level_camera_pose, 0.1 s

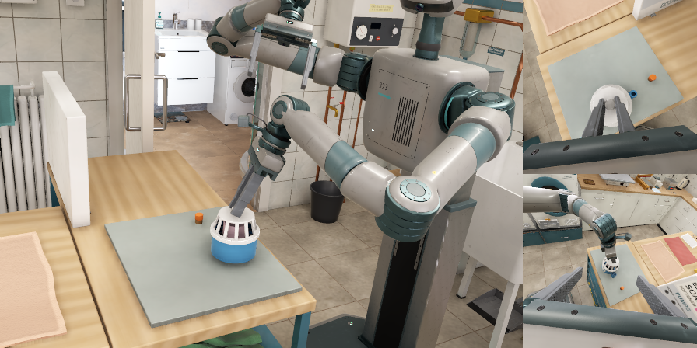R 69 295 1317, -13 73 -67, -99 -14 4, 128. L -7 564 1098, -39 92 -7, -17 0 98, 22. Camera 703, 4 39 92, 100 -9 0
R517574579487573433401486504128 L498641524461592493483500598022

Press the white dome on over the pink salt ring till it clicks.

R517574579487573433401485504128 L498643524461592493483500598000
